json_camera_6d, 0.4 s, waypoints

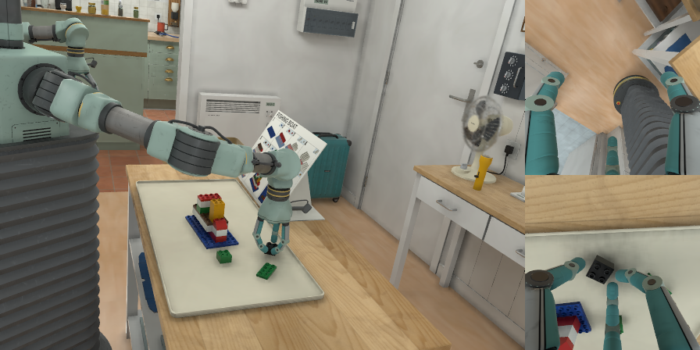R 21 196 1247, -12 93 35, -21 32 -92, 37, tips 0 -52 147, 12 7 146, -12 7 147. L -711 -304 1762, -12 93 35, 99 9 10, 142, tips 0 82 147, 71 -41 147, -71 -41 147. Base. Camera 648, 12 -93 -35
{"right": {"position": [0.021, 0.196, 1.247], "rotation": [0.970, 0.186, -0.159, -0.213, 0.322, -0.923], "gripper": 0.037, "thumb": [0.000, -0.052, 0.147], "index": [0.012, 0.007, 0.146], "middle": [-0.012, 0.007, 0.147]}, "left": {"position": [-0.711, -0.304, 1.762], "rotation": [-0.067, -0.356, 0.932, 0.991, 0.085, 0.104], "gripper": 0.142, "thumb": [0.000, 0.082, 0.147], "index": [0.071, -0.041, 0.147], "middle": [-0.071, -0.041, 0.147]}, "base": [0.000, 0.000, 0.000]}

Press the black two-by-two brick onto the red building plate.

{"right": {"position": [0.021, 0.203, 1.249], "rotation": [0.970, 0.185, -0.160, -0.214, 0.322, -0.922], "gripper": 0.037, "thumb": [0.000, -0.052, 0.147], "index": [0.012, 0.007, 0.147], "middle": [-0.012, 0.007, 0.147]}, "left": {"position": [-0.711, -0.304, 1.762], "rotation": [-0.067, -0.355, 0.932, 0.991, 0.085, 0.104], "gripper": 0.142, "thumb": [0.000, 0.082, 0.147], "index": [0.071, -0.041, 0.147], "middle": [-0.071, -0.041, 0.147]}, "base": [0.000, 0.000, 0.000]}
